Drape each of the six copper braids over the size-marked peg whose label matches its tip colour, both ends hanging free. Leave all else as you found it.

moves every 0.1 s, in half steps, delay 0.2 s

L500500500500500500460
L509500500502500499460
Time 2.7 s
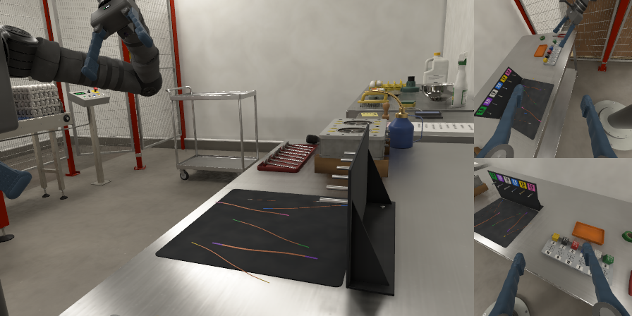C513 R440527335576565502516483403124e319484290 L440494441517564425410541514124e428508552

L525500501504500496460
L557500502507500492500
L594502504512500487460
L623504503515500486460
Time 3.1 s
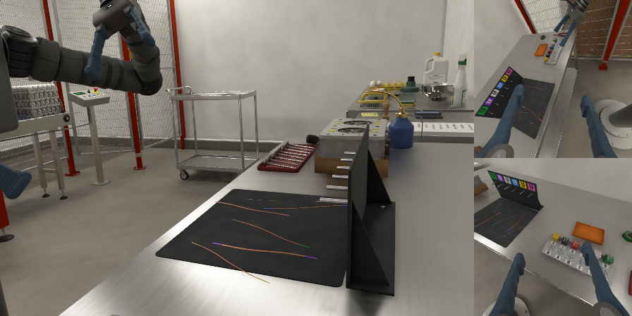C513 R440527335576565502516483403124e319484290 L444494441519565426411543515103e429507552

L636506503517500485460
L639512504517498485460
L640518506516498483460e525480469
L640526506516498483476e524488468
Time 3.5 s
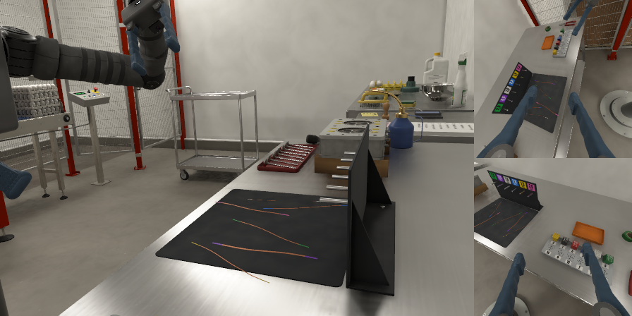C513 R440527335576565502516483403124e319484290 L465495441523569432415548520045e432501549

L637536505516498483500
L632548505516498483500
L626562506516498483500
L616578504515498481500
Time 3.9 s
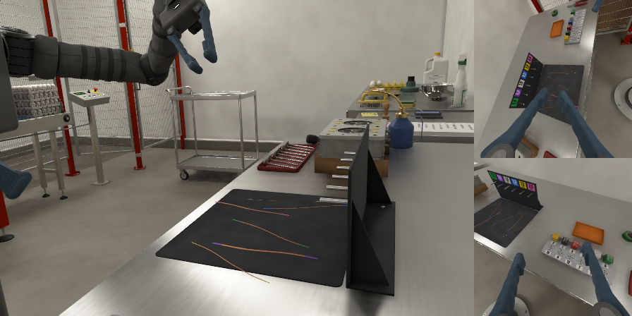C513 R440527335576565501516483403124e319484290 L491502442531573439420554525021e436499543

L605590503515498481500
L591604503515498481500
L578616503516500483500e500548478
L562626502516500483500e495556480
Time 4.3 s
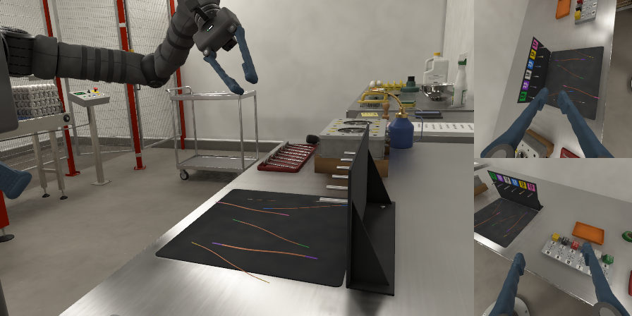C513 R440527335576565502516483403124e319484290 L509517442538575446425560530021e438502539

L551632503516498483500e490560485
L537636502516498483500e487560487
L528638502516498483500e483562488
L519632502516500483500
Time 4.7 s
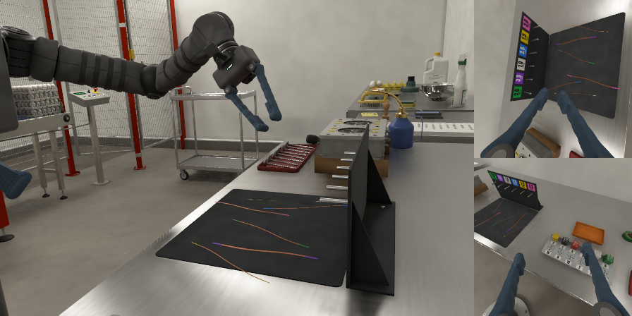C513 R440527335576565502516483403124e319484290 L516536443544576452430563535021e437511536

L513620503516500483500
L507596501514500484500
L504568498512500487500
L500542500509500491500
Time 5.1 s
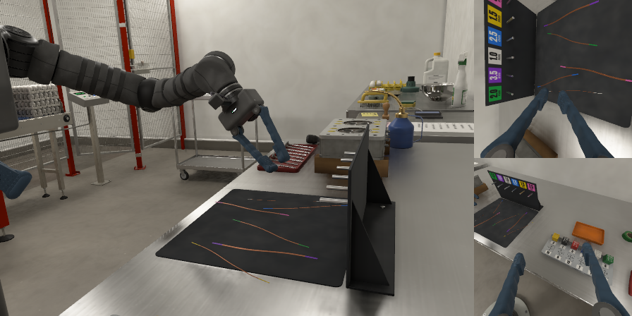C513 R440527335576565502516483403124e319484290 L519557443552575459436566541021e434520534

hold
hold
hold
L500502500
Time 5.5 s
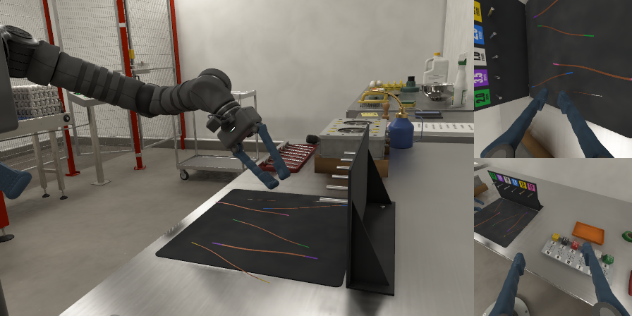C513 R440527335576565502516483403124e319484290 L519562443555575462439567543021e433523534

L500514500
L499524498
L497530499
L497528499
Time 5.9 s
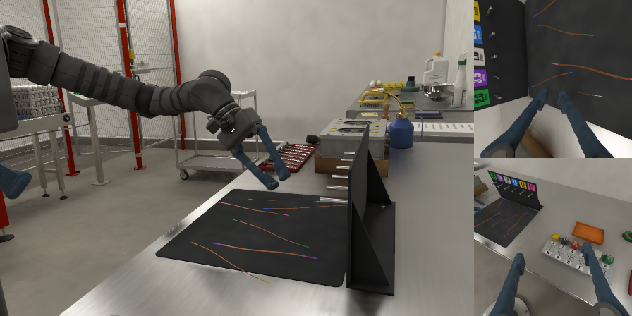C513 R440527335576565502516483403124e319484290 L519564443555575462439567543021e433523533

L498526501
L500522500
L500514500
hold
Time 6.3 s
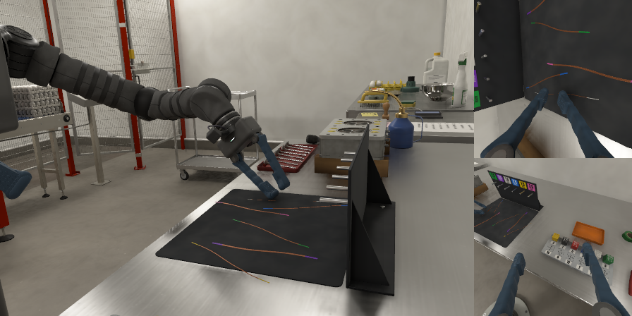C513 R440527335576565502516483403124e319484290 L519568443555575462439567543021e432525533

hold
L500508500509498513500
L497512499518498527500
L489514501524498539500
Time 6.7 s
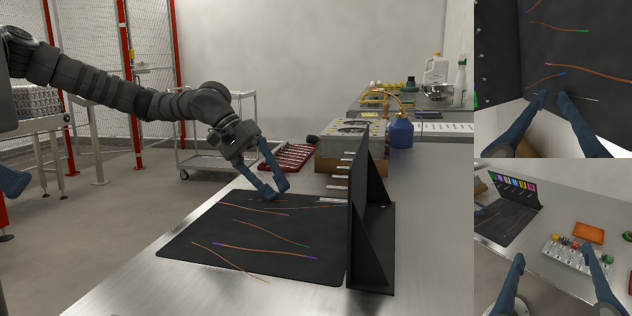C513 R440527335576565502516483403124e319484290 L519569443554576463438565544021e432525533

L479514504528498542500
L470516506529498544500
L463516507529498544500
L459516507530498546500
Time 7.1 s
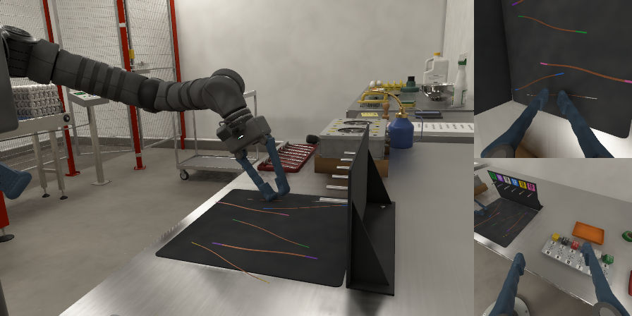C513 R440527335576565502516483403124e319484290 L517570443537590475426544551019e440516523

L457516508528498546500
L463516507528498546500
L471516505526498543500
L482514505521498532500
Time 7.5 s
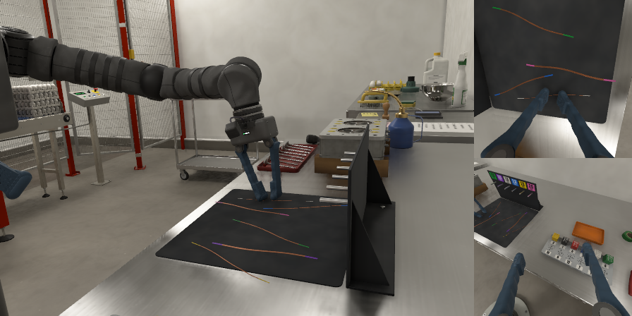C513 R440527335576565501516483403124e319484290 L512572444514599491418517555019e445507511

L489514501512498519488
hold
hold
hold
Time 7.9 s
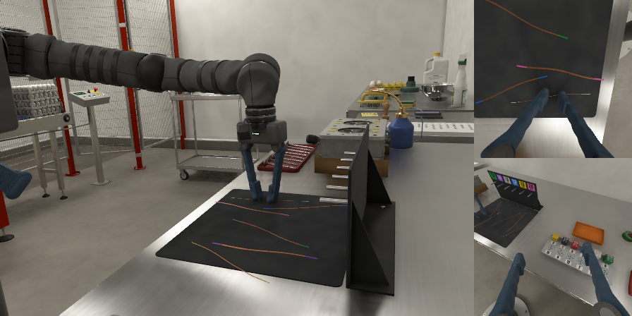C513 R440527335576565502516483403124e319484290 L511572445501600499416501555020e447502499

L494512501
L498510501500500500497
hold
L498508501500500500506
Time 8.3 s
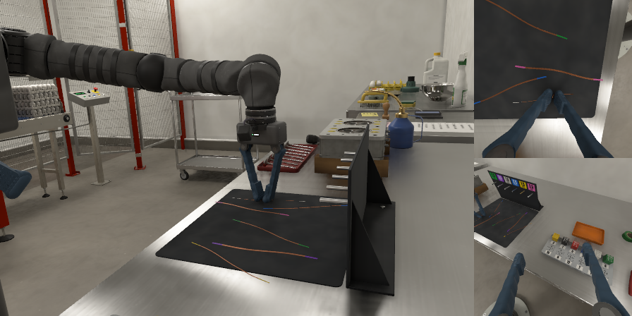C513 R440527335576565502516483403124e319484290 L510573445500600500416500555000e447502499

hold
hold
hold
hold
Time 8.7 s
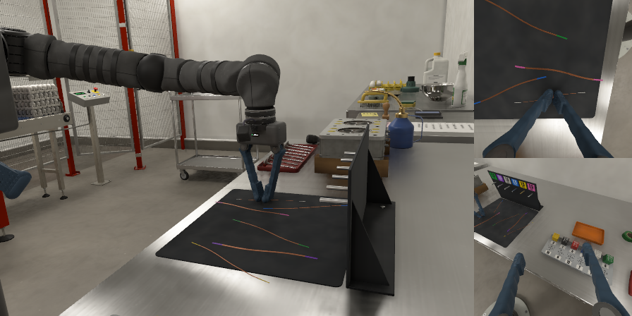C513 R440527335576565502516483403124e319484290 L510573445500600500416500555002e447502500

L498506501
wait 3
L500502500
L500494500
L500484500
L500470500497496499495e500494509
L502460499493490499500
L502450495486480498500
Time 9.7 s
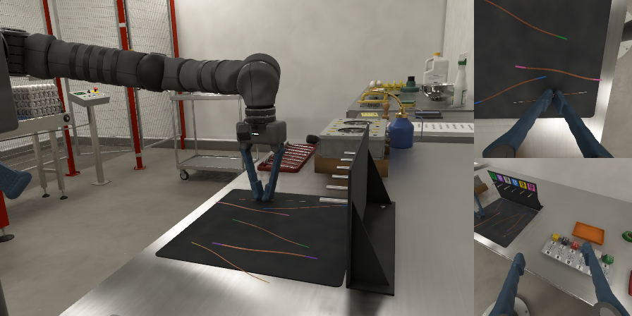C513 R440527335576565502516483403124e319484290 L510571445500600500416500555003e447501500

L503444492479470497500
L504440487474464497500
L508440485472462498500
L512440478472462498500
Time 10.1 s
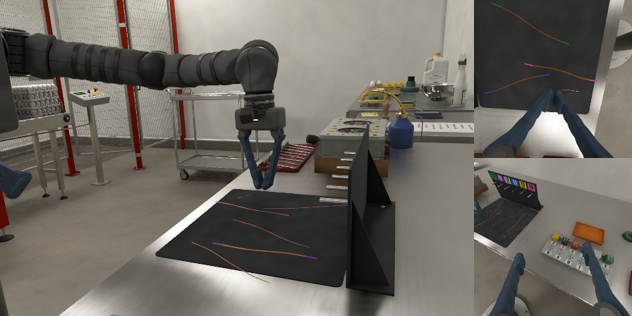C513 R440527335576565502516483403124e319484290 L510563444502600491410506543000e447501506

L514442475471460497500
L517442471471460497500
L518446469470460497500
L520448465471460497500
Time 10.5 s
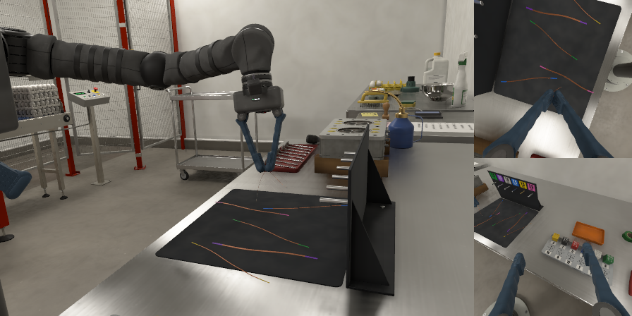C513 R440527335576565502516483403124e319484290 L512553440507597476403512520000e446502512

L524452463471460497500e493528504
L527454460471460497500
L528460457471460497500
L531462455471460497500
